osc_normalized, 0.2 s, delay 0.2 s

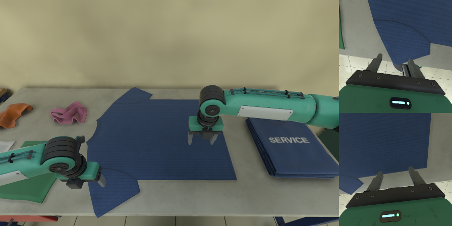R 468 -123 969, 0 0 -100, 0 -100 0, 75. L 331 280 906, 0 -1 -100, -1 -100 1, 75. Base. Head 0 46. Camera 135 1 1470, 70 0 -72, 0 -100 0

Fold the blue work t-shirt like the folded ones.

[-0.074, -0.133, -0.117, 0.000, 0.000, 0.000, -0.18, -0.029, -0.027, -0.052, 0.000, 0.000, 0.000, -0.18, 0.000, 0.000, 0.000, 0.000, 0.000]
